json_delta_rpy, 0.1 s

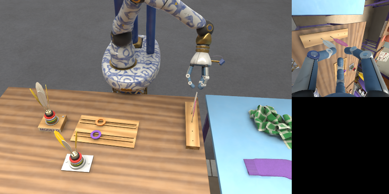R 355 390 210, 58 -4 -81, 67 -54 51, 26, tips 0 -20 146, 18 10 146, -18 11 146. Base. Camera 1155 207 885, -72 -5 -69, -7 100 1

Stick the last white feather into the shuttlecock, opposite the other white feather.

{"arm": {"position": {"x": 0.3, "y": 0.2, "z": -3.1}}}
